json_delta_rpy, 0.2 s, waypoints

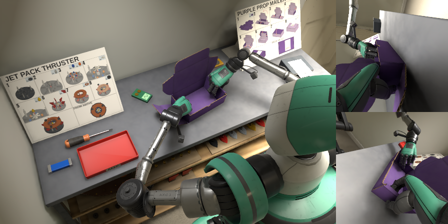R 560 -103 31, 16 5 -99, -16 99 2, 14, tips 15 32 125, 24 61 125, 6 61 124, -11 43 56, -22 40 54. L 548 106 22, 69 1 -73, -5 100 -4, 0, tips 14 -41 124, 22 -53 124, 7 -52 125, -10 -43 56, -22 -42 51. Base. Camera -149 503 1035, 55 -27 -79, -43 -90 1

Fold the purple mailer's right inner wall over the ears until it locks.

{"right": {"position": {"x": 0.3, "y": -2.2, "z": -6.4}, "rotation": {"roll": -5.0, "pitch": 0.4, "yaw": -1.3}, "grip": 0.00, "thumb": {"thumb_x": 1.5, "thumb_y": 15.3, "thumb_z": -5.0}, "index": {"index_x": -0.6, "index_y": -5.3, "index_z": -1.5}, "middle": {"middle_x": 0.0, "middle_y": -4.8, "middle_z": -2.3}, "ring": {"ring_x": 0.0, "ring_y": 0.0, "ring_z": 2.1}, "little": {"little_x": 0.6, "little_y": 0.1, "little_z": 0.3}}, "left": {"position": {"x": 1.9, "y": -0.7, "z": -2.1}, "rotation": {"roll": 0.1, "pitch": 0.3, "yaw": 0.0}, "thumb": {"thumb_x": 7.0, "thumb_y": -36.9, "thumb_z": -21.0}, "index": {"index_x": -3.8, "index_y": 18.8, "index_z": -9.9}, "middle": {"middle_x": -3.4, "middle_y": 19.0, "middle_z": -12.0}, "ring": {"ring_x": -0.3, "ring_y": 0.5, "ring_z": 0.3}, "little": {"little_x": 0.6, "little_y": 0.8, "little_z": 0.9}}}
